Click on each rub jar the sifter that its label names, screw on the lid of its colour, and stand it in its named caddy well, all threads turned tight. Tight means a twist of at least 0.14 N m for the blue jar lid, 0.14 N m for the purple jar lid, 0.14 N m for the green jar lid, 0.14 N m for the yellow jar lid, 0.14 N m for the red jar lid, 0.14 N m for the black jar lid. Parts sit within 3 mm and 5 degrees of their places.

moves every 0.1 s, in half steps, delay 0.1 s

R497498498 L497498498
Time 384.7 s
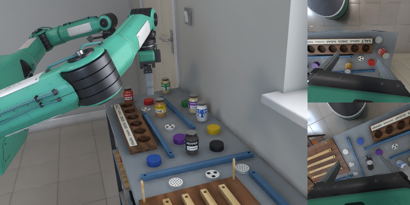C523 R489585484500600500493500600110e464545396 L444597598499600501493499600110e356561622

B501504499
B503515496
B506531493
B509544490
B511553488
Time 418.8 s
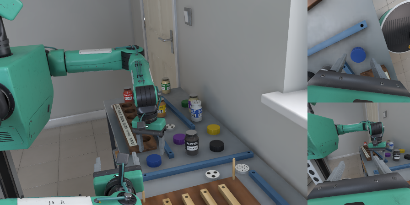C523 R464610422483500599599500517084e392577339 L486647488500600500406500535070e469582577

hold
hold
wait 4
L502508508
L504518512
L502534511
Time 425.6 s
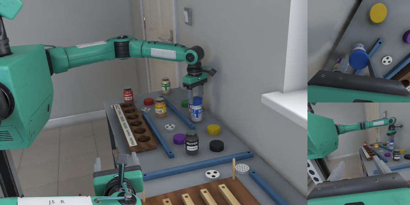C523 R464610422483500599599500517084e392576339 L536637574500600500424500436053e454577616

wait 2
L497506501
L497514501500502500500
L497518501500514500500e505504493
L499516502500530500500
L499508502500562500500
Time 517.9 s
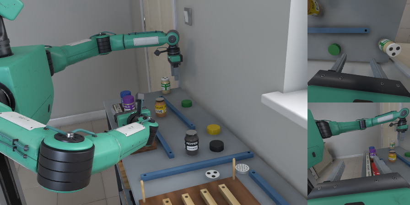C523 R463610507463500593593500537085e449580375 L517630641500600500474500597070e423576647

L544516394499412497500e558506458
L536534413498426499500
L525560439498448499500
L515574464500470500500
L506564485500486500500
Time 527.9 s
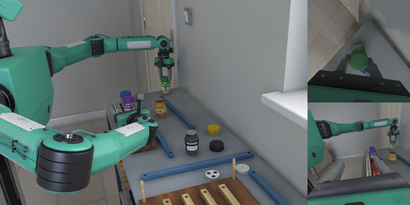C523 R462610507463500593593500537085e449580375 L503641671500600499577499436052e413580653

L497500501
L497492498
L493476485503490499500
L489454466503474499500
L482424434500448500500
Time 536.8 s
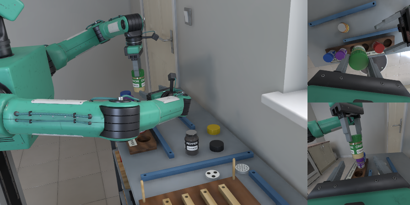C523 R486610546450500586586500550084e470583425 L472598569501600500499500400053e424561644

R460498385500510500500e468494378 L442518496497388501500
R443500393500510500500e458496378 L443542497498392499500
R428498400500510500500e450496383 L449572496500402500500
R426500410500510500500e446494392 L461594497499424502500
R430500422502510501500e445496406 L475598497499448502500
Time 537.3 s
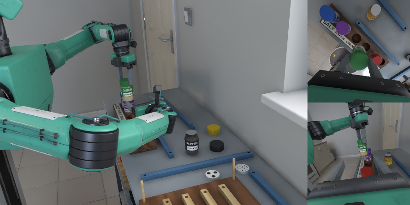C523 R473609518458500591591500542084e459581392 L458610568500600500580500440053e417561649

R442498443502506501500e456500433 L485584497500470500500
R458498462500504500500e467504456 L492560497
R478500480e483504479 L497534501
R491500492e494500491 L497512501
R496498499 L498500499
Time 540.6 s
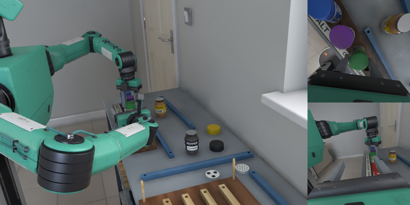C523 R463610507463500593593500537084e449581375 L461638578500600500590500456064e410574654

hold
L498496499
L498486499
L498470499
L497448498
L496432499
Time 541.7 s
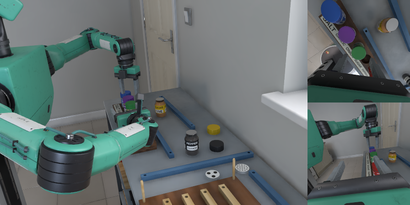C523 R463610507463500593593500537084e449581375 L461623578500600500590500456064e409570654

L498498499
hold
B501496497
B505485487
B510469473
B514456462
B516450457
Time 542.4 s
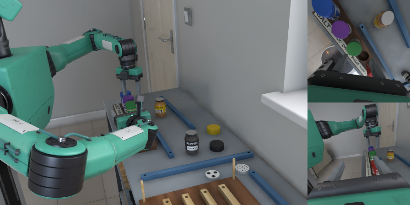C523 R464610498466501594594500534084e446581365 L465623569500600499588499453064e418570645

B515452459
B513460466
B508475477
B503490490
hold
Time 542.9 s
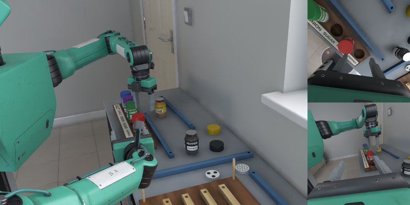C523 R470610459479499598598500521084e434581332 L480623529500600501581500442064e442570614

hold
hold
hold
hold
hold
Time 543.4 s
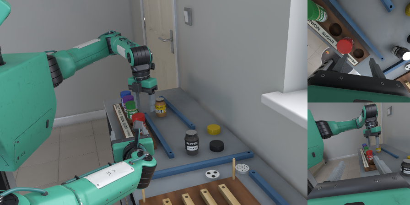C523 R470610460479500598598500521084e434581332 L480623530500600500581500441064e442570613

hold
L507498490500494500500
L520498475500486500500
L539498451500474500500
L555498431500464500500
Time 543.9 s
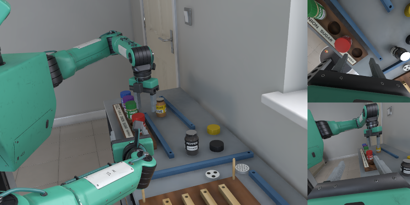C523 R470610460479500598598500521084e434581332 L482623527500600500584500445064e445569611

L571498411500454500500
L581498400499448497500e592486406
L584498395499446497500e588482393
L584498395499444497500
L584498395498444499500
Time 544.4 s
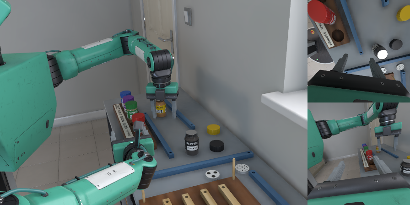C523 R470610459479500598598500521084e434581332 L501623505500600500599501484064e467566590

L586500397498444499500
L586512397499444497500e556502376
L585528398499444497500e547512379
L576556407499450497500e538532385
L566582422498458499500e529548394
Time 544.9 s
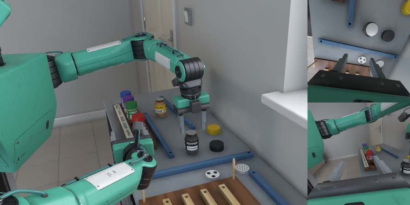C523 R470610459479500598598500521084e434581332 L524626478499600501594500534064e483567559

L546598447498470499500e518556420
L529592469499482497500e509548448
L512572486499492497500
L502546497
L498524503
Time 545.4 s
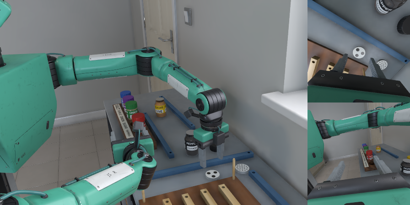C523 R470610459479500598598500521084e434581332 L536648465499600501583500556064e487578541

L499508504498500499500
hold
hold
hold
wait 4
L499512502
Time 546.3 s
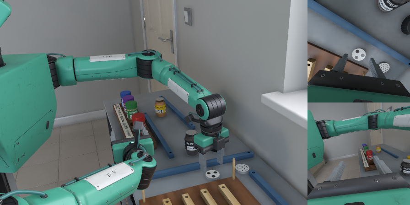C523 R470610459479500598598500521084e434581332 L536651465500600500583500556064e487580541

L499528502
L499536502
L499532502
L497522501
L497514501500500500460
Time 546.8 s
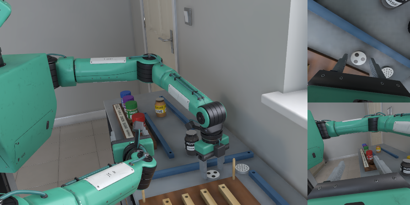C523 R470610459479500598598500521084e434581332 L536659465500600500583500556064e487584541

L498506499500500500460
L497502501498500499460
L497500501498500499490
L499500502500500500490
L499500502500500500490
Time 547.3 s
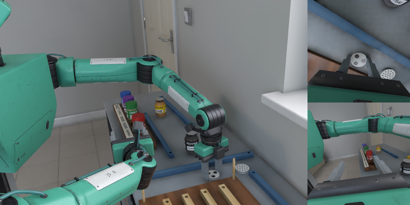C523 R470610459479500598598500521084e434581332 L536660465500600500583500556045e487585541

hold
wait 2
L499486502
L498468503
L496438512501492498500e502462508
L493418527500484500500
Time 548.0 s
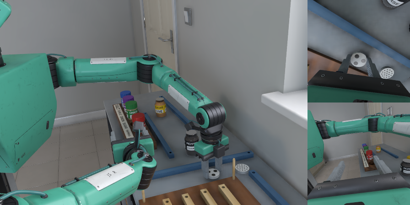C523 R470610459479500598598500521084e434581332 L536657465500600500583500556045e487584541

L488404553500466500500
L483408581500450500500
L478422606500434500500e473460598
L476442619499424502500e466466603
L476468615499426502500
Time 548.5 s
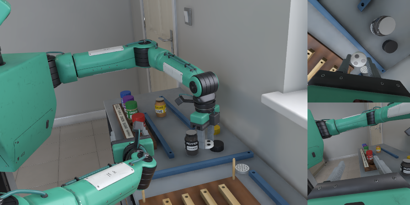C523 R470610459479500598598500521084e434581332 L533635481501600500558499581045e483571559

L479488597499436502500
L484498569500454500500
L490498542500472500500
L495498518502488501500
hold
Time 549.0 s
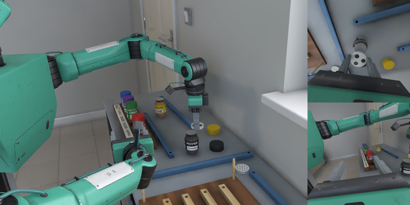C523 R470610459479500598598500521084e434581332 L528632503500600499512501599045e475569578

hold
L497498501
hold
L494500501
L486504500
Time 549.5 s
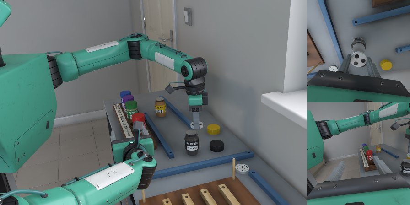C523 R470610459479500598598500521084e434581332 L528632504500600500511500599045e475569578

L477512499
L471518500
L476518500
L486514500
L496510499e502498497
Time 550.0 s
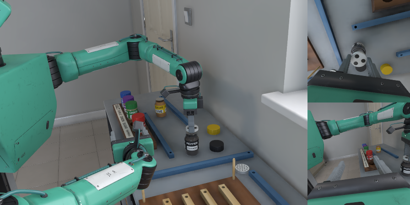C523 R470610459479500598598500521084e434581332 L523635503500600500511500599045e474570580

L498508499
L498510499
L497516501
L497514501
hold
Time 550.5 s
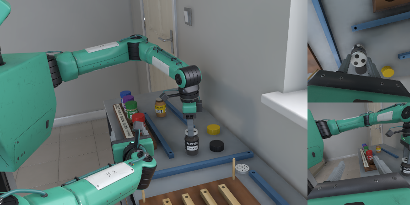C523 R470610459479500598598500521084e434581332 L523639503500600500511500599045e474571580

hold
hold
L497514501
L497524501
L497530501
L497534501500500500500
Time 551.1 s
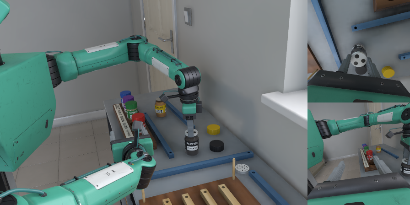C523 R469610459479500598598500521084e434581332 L523639503501600500510500599045e474571580

hold
L497530501
L497516501
L497500501
L497488501
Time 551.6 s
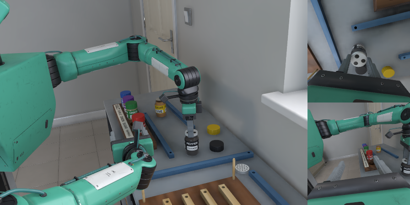C523 R470610459479500598598500521084e434581332 L523639503501600500511500599045e474572580

L497478501
L496478499
hold
L497496501
hold
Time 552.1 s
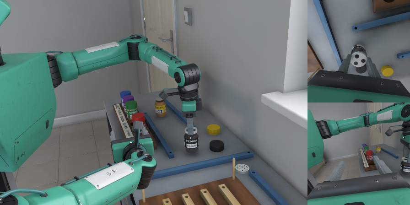C523 R470610459479500598598500521084e434581332 L522637503500600500511500599045e474571581

hold
L498504499
L498512499
L497514501
L497508501500500500515
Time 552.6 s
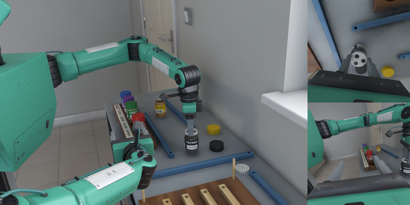C523 R470610459479500598598500521084e434581332 L523639503500600500511500599045e474571580

hold
L498500499
hold
L502496501500498500500
L511482502500488500500
L522464503500472500510e505482489
